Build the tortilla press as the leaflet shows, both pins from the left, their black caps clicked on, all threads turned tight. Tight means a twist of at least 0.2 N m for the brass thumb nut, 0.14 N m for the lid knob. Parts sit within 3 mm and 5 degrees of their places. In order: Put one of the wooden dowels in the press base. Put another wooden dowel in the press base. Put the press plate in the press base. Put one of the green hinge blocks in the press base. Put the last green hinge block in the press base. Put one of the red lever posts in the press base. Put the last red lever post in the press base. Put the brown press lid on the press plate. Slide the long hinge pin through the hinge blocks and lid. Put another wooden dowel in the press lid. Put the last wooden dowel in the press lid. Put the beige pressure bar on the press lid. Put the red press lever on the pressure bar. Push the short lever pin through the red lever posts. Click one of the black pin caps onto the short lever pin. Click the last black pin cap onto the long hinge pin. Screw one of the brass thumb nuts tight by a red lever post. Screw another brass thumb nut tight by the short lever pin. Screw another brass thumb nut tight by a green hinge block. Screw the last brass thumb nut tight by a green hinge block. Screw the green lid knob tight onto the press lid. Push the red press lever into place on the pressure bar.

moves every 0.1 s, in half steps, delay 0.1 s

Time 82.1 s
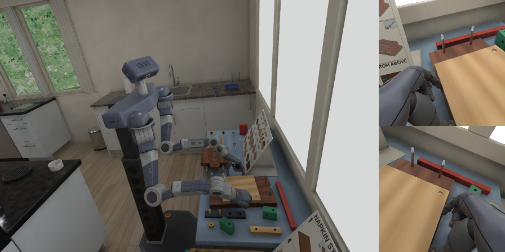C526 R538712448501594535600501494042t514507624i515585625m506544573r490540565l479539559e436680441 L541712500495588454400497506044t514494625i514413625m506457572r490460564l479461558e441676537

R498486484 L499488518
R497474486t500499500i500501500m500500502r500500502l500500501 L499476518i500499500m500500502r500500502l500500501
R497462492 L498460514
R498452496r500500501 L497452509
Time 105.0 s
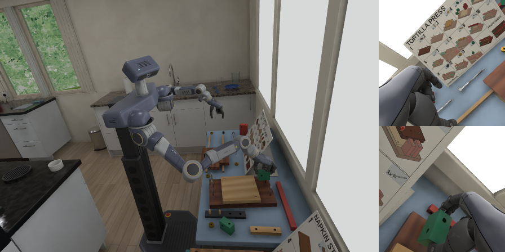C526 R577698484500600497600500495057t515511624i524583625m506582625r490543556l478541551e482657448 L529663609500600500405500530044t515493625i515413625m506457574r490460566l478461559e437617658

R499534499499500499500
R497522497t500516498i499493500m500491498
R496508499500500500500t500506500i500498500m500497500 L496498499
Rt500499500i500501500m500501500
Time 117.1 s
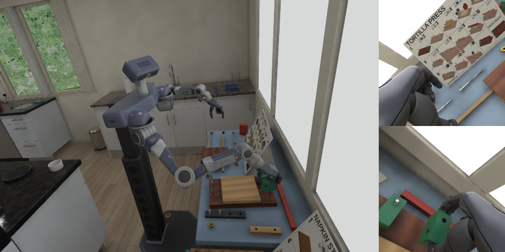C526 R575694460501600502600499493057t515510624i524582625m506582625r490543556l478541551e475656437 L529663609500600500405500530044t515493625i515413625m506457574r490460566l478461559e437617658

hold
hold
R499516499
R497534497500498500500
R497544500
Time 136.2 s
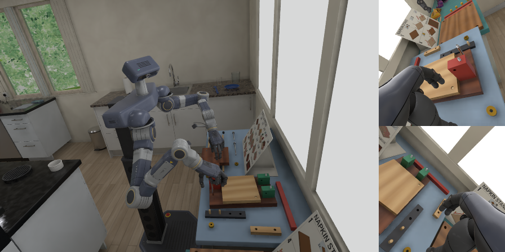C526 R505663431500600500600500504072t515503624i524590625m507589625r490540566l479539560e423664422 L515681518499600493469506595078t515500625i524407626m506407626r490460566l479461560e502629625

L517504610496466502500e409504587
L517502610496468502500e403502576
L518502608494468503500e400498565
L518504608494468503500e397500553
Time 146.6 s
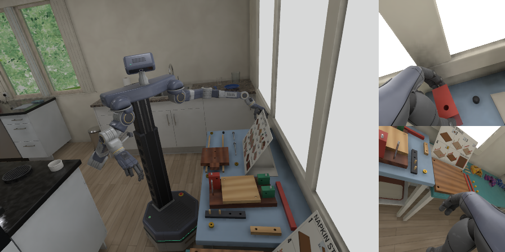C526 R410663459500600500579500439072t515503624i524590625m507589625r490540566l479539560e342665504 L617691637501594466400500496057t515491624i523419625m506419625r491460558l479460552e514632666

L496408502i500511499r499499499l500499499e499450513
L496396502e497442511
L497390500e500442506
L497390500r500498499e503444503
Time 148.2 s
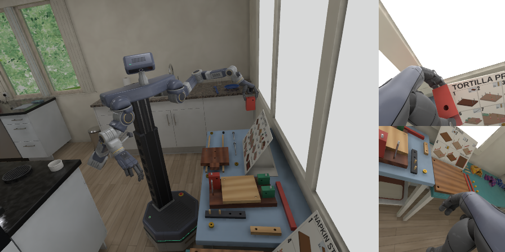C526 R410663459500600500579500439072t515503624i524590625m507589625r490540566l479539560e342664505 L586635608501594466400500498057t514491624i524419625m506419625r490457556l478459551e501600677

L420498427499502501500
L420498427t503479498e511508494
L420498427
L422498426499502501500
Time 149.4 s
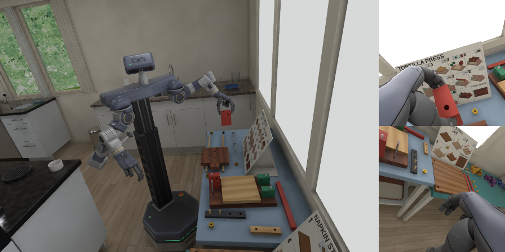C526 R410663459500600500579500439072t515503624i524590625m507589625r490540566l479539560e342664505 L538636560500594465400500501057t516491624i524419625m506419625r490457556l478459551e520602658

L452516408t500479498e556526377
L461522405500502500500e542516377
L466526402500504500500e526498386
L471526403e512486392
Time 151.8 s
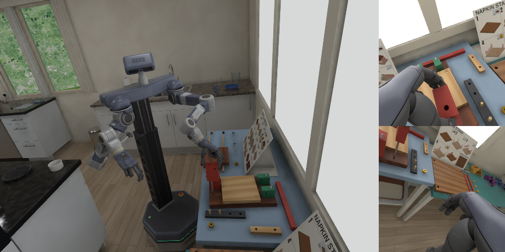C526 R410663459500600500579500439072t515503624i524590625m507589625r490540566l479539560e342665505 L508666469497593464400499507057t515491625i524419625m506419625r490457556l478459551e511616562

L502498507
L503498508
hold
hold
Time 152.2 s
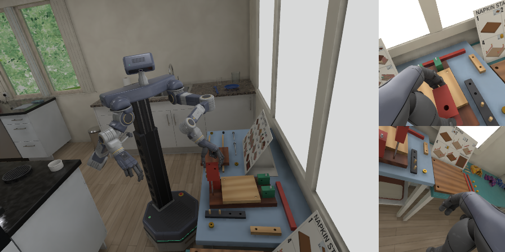C526 R410663459500600500579500439072t515503624i524590625m507589625r490540566l479539560e342665505 L508666469497593464400499507057t515491625i524419625m506419625r490457556l478459551e511616563

hold
L503500503
L506502503501500499500
hold
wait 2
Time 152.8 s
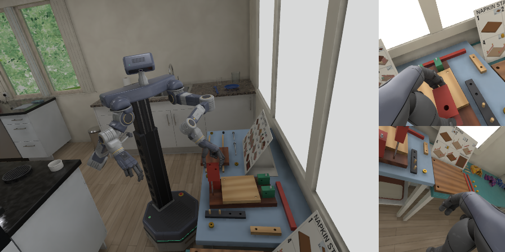C526 R410663459500600500579500439072t515503624i524590625m507589625r490540566l479539560e342665505 L509667469498594465400500507057t515491625i524419625m506419625r490457556l478459551e511616562

hold
L500498506497500500500t503479498m499510499
L500500506
L500504506
L500508503
L500510503
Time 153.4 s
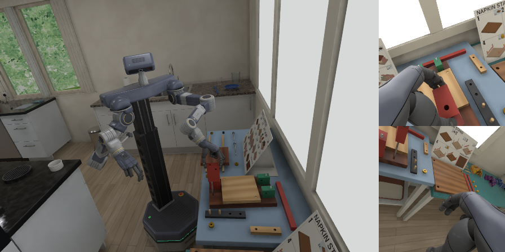C526 R410663459500600500579500439072t515503624i524590625m507589625r490540566l479539560e342665505 L509667469498593464400500507057t516491625i524419625m506419626r490457556l478459551e512617563

L499512504
L499516504t500478497m500509498
L499518504
L497520506
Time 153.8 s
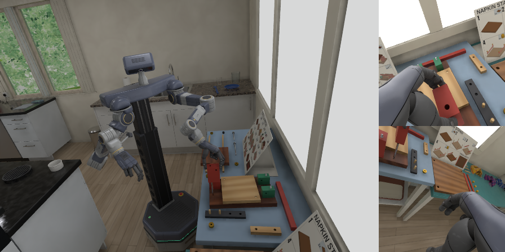C526 R410663459500600500579500439072t515503624i524590625m507589625r490540566l479539560e342665505 L509669469498593463400500506057t518490624i524419625m506419626r490457556l478459551e512618563

L497520503t497480497m500510498
L496520499
hold
L493516504
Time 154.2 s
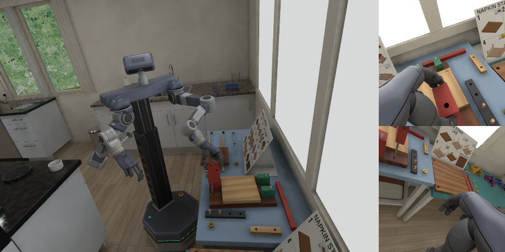C526 R410663459500600500579500439072t515503624i524590625m507589625r490540566l479539560e342665505 L509670469498593463400500506057t517490624i525418625m506419625r490457556l478459551e511619563

L496514507
L502514507
L500516506t496480498
L496516504
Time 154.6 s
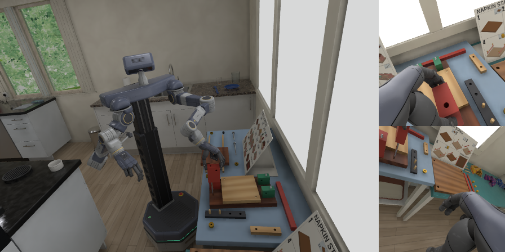C526 R410663459500600500579500439072t515503624i524590625m507589625r490540566l479539560e342665505 L509670469498593463400500506057t517490624i525418625m506419625r490457556l478459551e512619563

hold
L494516503503500500500
hold
L496514504
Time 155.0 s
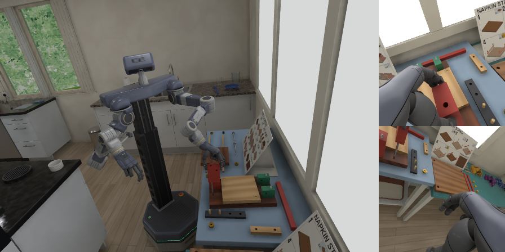C526 R410663459500600500579500439072t515503624i524590625m507589625r490540566l479539560e342665505 L509670469499593463400501506057t516490624i525418625m506419625r490457556l478459551e511619563

L496512504
L496502504
L496492504
L497484503
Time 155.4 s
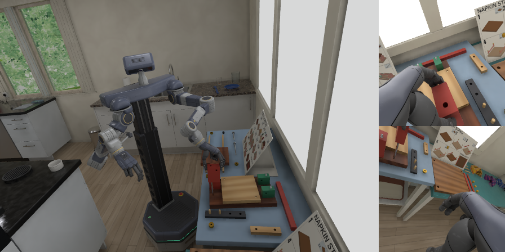C526 R410663459500600500579500439072t515503624i524590625m507589625r490540566l479539560e342665505 L509670469498593464400501506057t514490624i525419625m506419626r490457556l478459551e511619563

L499478504e500486500
Lt503479498e501484501
L500492506
hold
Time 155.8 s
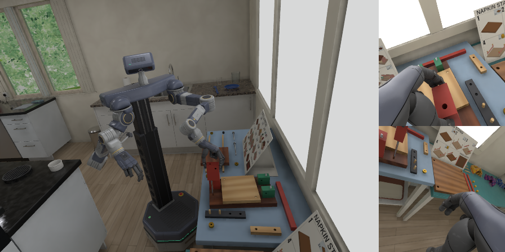C526 R410663459500600500579500439072t515503624i524590625m507589625r490540566l479539560e342664505 L509667469498593464400500506057t512491624i524419626m506419626r490457556l478459551e511617563

hold
L499502501500496497500
L499506501498492493500
Lt504479498
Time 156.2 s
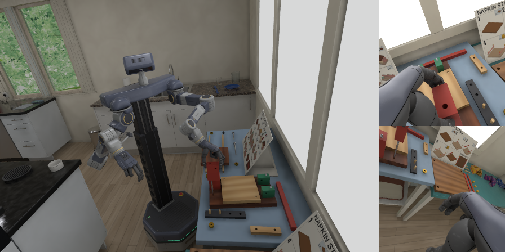C526 R410663459500600500579500439072t515503624i524590625m507589625r490540566l479539560e342665505 L509667469499593464400501505057t513491624i524419626m506419626r490457556l478459551e511616562

hold
hold
hold
hold
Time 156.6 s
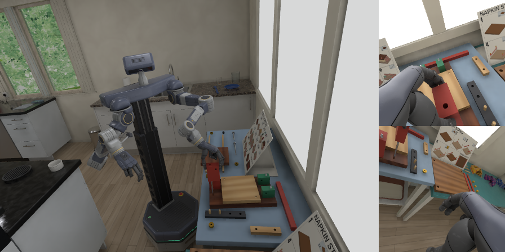C526 R410663459500600500579500439072t515503624i524590625m507589625r490540566l479539560e342665505 L509668469502593464400504503057t515491624i524419626m506419626r490457556l478459551e510617561

L499500504499502499500
L500502506500506497500
L500502506
L499502504
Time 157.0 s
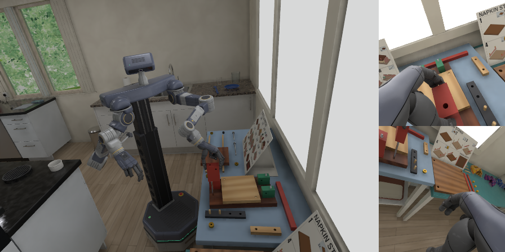C526 R410663459500600500579500439072t515503624i524590625m507589625r490540566l479539560e342665505 L509669469503593463400505505057t515491624i524419626m506419626r490457556l478459551e510617562

L499508504
L500512503
L500514503
L499514504
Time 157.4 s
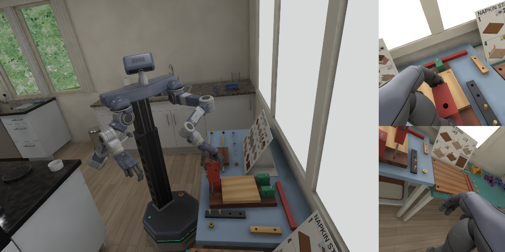C526 R410663459500600500579500439072t515503624i524590625m507589625r490540566l479539560e342665505 L509671469502593464400505505057t515491624i524419626m506419626r490457556l478459551e510619562

L497510506
L497504506
L503502503
L504502498
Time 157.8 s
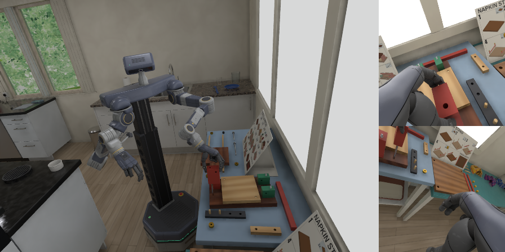C526 R410663459500600500579500439072t515503624i524590625m507589625r490540566l479539560e342665505 L509673469503593464400505505057t515491624i524419625m506419626r490457556l478459551e510620562

L500500500
L497498503
L500498506
L503500508
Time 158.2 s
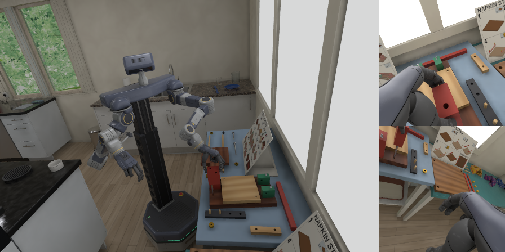C526 R410663459500600500579500439072t515503624i524590625m507589625r490540566l479539560e342665505 L509674469502593464400505505057t515491624i524419626m506419626r490457556l478459551e510620562

hold
L500500503
L499500501
hold
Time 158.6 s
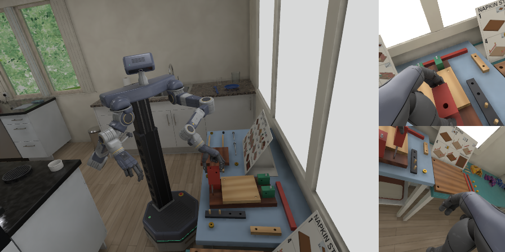C526 R410663459500600500579500439072t515503624i524590625m507589625r490540566l479539560e342665505 L509674469502593464400505505057t515491624i524419626m506419626r490457556l478459551e510620562

hold
hold
L499520504
L499542504
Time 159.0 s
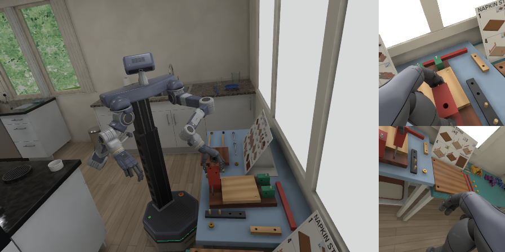C526 R410663459500600500579500439072t515503624i524590625m507589625r490540566l479539560e342665505 L509676469502593464400505505057t515491624i524419626m506419626r490457556l478459551e510621562

L500556503e491524495
L500560503
L500560503500502500500
L500558506
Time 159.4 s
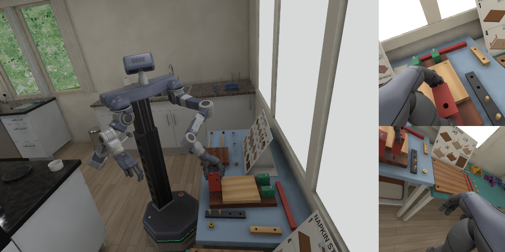C526 R410663459500600500579500439072t515503624i524590625m507589625r490540566l479539560e342665505 L509688469502593464400505506057t515491624i524419625m506419626r490457556l478459551e509626561

L500544506
L500528503t501483499i499508499m500507499
L500512503t500494500i500503500m500502500
L499502504t500501500i500499500m500499500
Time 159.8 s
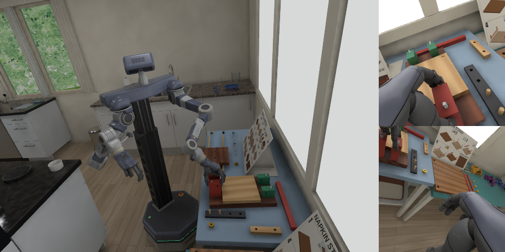C526 R410663459500600500579500439072t515503624i524590625m507589625r490540566l479539560e342665505 L509696469502593464400505506057t515491624i524419625m506419626r490457556l478459551e507632561

Lt500502500i500498500m500498500
Lt500503500i500497500m500497500
Lt500504500i500496500m500496500
Lt500505500i500493500m500493500r500500503l500500503
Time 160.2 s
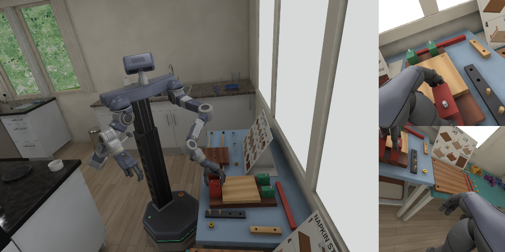C526 R410663459500600500579500439072t515503624i524590625m507589625r490540566l479539560e342665505 L509697469502593464400505506064t515495624i525416626m506416626r490457556l478459551e507632561

Lt500502500r500501504l500501503
Li499497500r500502509l501502506
Lt500499500r500501507l500501503
L500496503r499500507
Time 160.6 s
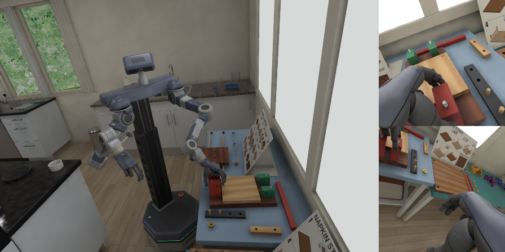C526 R410663459500600500579500439072t515503624i524590625m507589625r490540566l479539560e342665505 L509696469502593464400505506072t515497624i524410626m506410626r490459563l479460556e507632561

L500478503r499500507l500500502e504482501
L500460503r500501505
L500452503r500501500
L500458503l500500501
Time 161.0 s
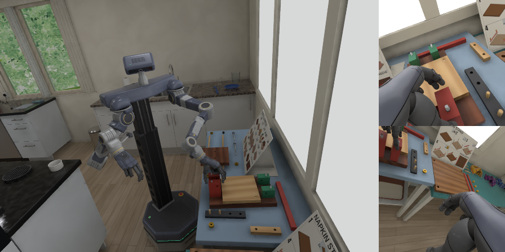C526 R410663459500600500579500439072t515503624i524590625m507589625r490540566l479539560e342665505 L509690469502593464400505506071t515497624i524410626m506410626r490460569l478460558e509628561

L500472503r500500498l500500501
Lr500500498
hold
hold
Li500499500m500501499
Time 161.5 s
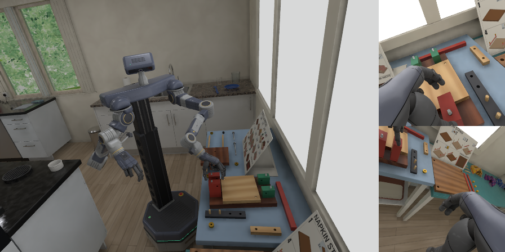C526 R410663459500600500579500439072t515503624i524590625m507589625r490540566l479539560e342665505 L509686469502593464400505506071t515497624i524410626m506410626r490460566l478460559e509626562

Lt500503500i498495500m499512497
Lt500509500i495489500m499535480
Lt500513499i494487499m499541462l501501501
Lt500512499i494490498m500531458
Li498495499m500511472
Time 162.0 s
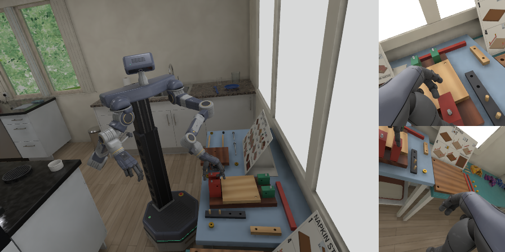C526 R410663459500600500579500439072t515503624i524590625m507589625r490540566l479539560e342665505 L509686469502593464400505506068t515505624i519399625m505444606r490460566l478461559e509626562

Li498498499m501503489
Lm501501494
Lm501501496
hold
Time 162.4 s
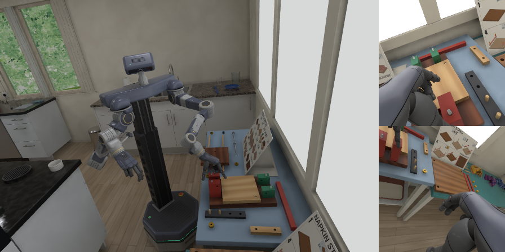C526 R410663459500600500579500439072t515503624i524590625m507589625r490540566l479539560e342665505 L509687469502593464400505506071t515512623i516396624m506456578r490460566l479461560e509626562

Rt500497500i498504500m499488497
Rt500492500i495510500m498470485
Rt500487499i494513499m499457462
Rt500488499i494511498m501469456
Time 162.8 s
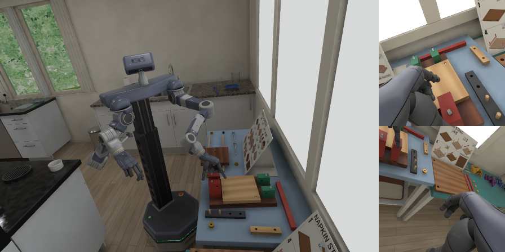C526 R410663459500600500579500439070t515500624i522595626m505575621r490540566l479539560e342665505 L509687469502593464400505506071t515512623i516396624m506457575r490460566l479461560e509626562

Rt500492499m501485466
Rm501497485
Rm500499495
hold
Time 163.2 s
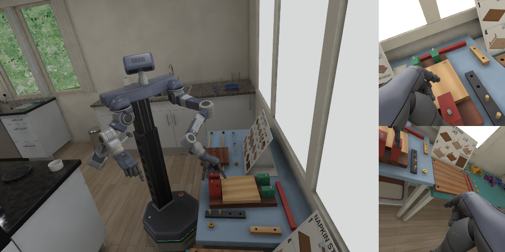C526 R410663459500600500579500439072t515488623i516606624m506544576r490540566l479539560e342665505 L509687469502593464400505506071t515512623i516396624m506457575r490460566l479461560e509626562

hold
hold
R514512514501510496500t500506502i500488502 L502480504500504500500t500489501i499506501
R532526525504520490500t500515502i500483502 L503462506500510500500t500484501i499512501
R543536533504526487500t500515501i500484501 L506468511500520500500t500485501i500512501e526478522
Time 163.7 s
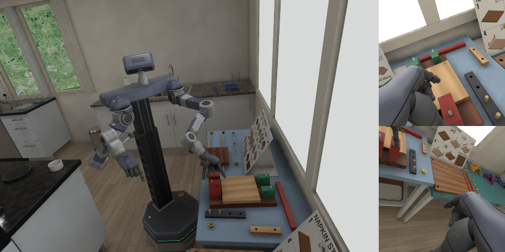C526 R413666461504600501575498433061t515494625i516595626m506543574r490540566l479539560e344668507 L509683469501593464401505510058t515502624i515403626m506457575r490460566l479461560e511625563

R550540537505530486500t500511500i500496500 L509484514500530500500t500495500i500507499
R553544540507532484500 L510490515500534500500t500497500i500497499
R552544538507532484500t500503500i500492500m500500499r500500499 L509492514501534501500t500491500i500503500m500500499r500500499l500500499
R550544537507532484500i500497500m501500500r501500500 L509492514501534501500t500497500i500503500r501500500l500499500
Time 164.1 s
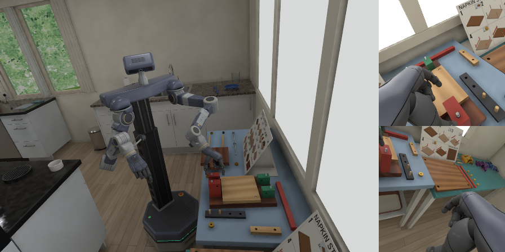C526 R425676469516599504556494418046t515505625i516589626m506544574r490540566l479539560e353680518 L511680472492594466406504533047t515494624i515408626m506457574r490460566l479461559e519622571

R549544536505532486500t500506500i500496500r500500499e550544570 L509492514500536500500e529494542
R542536532504528487500t500501500i500502500r500500501e545534565 L507492515500536500500t500499500e526492539
R532526525503520491500e538524556 L507494515501534501500t500491500i500507500m500500498r500499498l500500499e522496538
R516514515501510496500m499500500e522512532 L509492514501534501500t500498500i500502500m500500501r499500500l500501500e519498535
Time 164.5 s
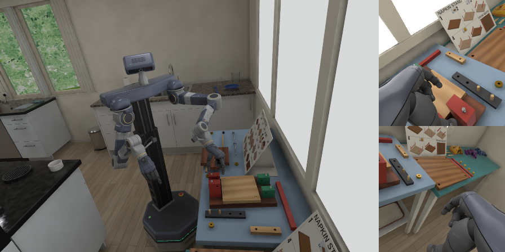C526 R434683474525597503539493408042t515508625i516586626m507543574r490540566l479539560e361687530 L512679475484594469416504554042t515492624i515412626m506457574r491460566l479460560e523621578

Re506504508 L509492511501534501500t500503500i500499500m500500501e516500532
R499500501 L507492510500532500500t500506500i500497500e513498527
R499500501500500500500 L506494508500526500500
L502496507500514500500
